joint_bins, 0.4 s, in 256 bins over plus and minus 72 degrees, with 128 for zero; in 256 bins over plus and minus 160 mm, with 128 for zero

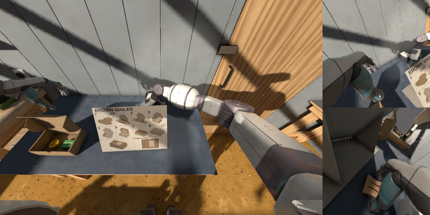R joints 74 18 -82 71 95 -56 -57, 681 112 820, 0 0 -100, -15 99 0, 85, tips 21 5 153, 30 111 155, 6 111 154. L joints 47 106 -49 114 119 -28 -9, 535 524 1134, 9 -27 -96, -98 17 -14, 69, tips 22 -13 154, 30 -102 155, 6 -103 155. Torso joints 541. Base. Head 0 49. Camera 142 0 1517, 66 0 -75, 0 -100 0

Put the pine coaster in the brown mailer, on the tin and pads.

128 128 128 128 128 128 128 160 128 134 128 128 123 128 128 122 128 128 128 128 128 128 128 128 149 128 128 128 128 128 128 128 128 128 128 128 128 128 128 128
